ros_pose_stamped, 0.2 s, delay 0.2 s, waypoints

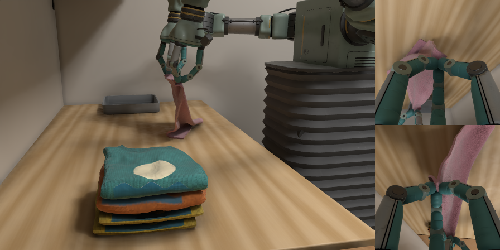R 556 -76 184, 18 10 -98, -74 67 -7, 2, tips 0 -11 144, 9 5 143, -6 2 142. L 555 126 185, 18 -10 -98, 65 76 4, 1, tips 0 8 143, 7 -2 143, -9 -3 143. Base. Camera 705 1041 289, -18 -95 -24, -98 18 0
right_pose: {position: {x: 0.5560, y: -0.0762, z: 0.1840}, orientation: {x: -0.404, y: 0.909, z: 0.010, w: 0.104}}
right_gripper: {position: 0.0021}
right_thumb: {thumb_x: 0.0000, thumb_y: -0.0106, thumb_z: 0.1437}
right_index: {index_x: 0.0085, index_y: 0.0050, index_z: 0.1427}
right_middle: {middle_x: -0.0065, middle_y: 0.0016, middle_z: 0.1416}
left_pose: {position: {x: 0.5549, y: 0.1263, z: 0.1850}, orientation: {x: 0.349, y: 0.931, z: -0.017, w: 0.104}}
left_gripper: {position: 0.0006}
left_thumb: {thumb_x: 0.0000, thumb_y: 0.0083, thumb_z: 0.1429}
left_index: {index_x: 0.0065, index_y: -0.0021, index_z: 0.1426}
left_middle: {middle_x: -0.0093, middle_y: -0.0031, middle_z: 0.1432}
base: {forward: 0.0000, left: 0.0000, turn_left: 0.000}

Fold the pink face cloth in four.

right_pose: {position: {x: 0.5354, y: -0.0775, z: 0.2090}, orientation: {x: -0.403, y: 0.911, z: 0.020, w: 0.089}}
right_gripper: {position: 0.0125}
right_thumb: {thumb_x: 0.0000, thumb_y: 0.0083, thumb_z: 0.1321}
right_index: {index_x: -0.0153, index_y: -0.0090, index_z: 0.1243}
right_middle: {middle_x: 0.0141, middle_y: -0.0088, middle_z: 0.1247}
left_pose: {position: {x: 0.5343, y: 0.1251, z: 0.2100}, orientation: {x: 0.350, y: 0.930, z: -0.013, w: 0.112}}
left_gripper: {position: 0.0158}
left_thumb: {thumb_x: 0.0000, thumb_y: -0.0092, thumb_z: 0.1311}
left_index: {index_x: -0.0160, index_y: 0.0093, index_z: 0.1250}
left_middle: {middle_x: 0.0162, middle_y: 0.0095, middle_z: 0.1235}
base: {forward: -0.0001, left: 0.0001, turn_left: 0.000}
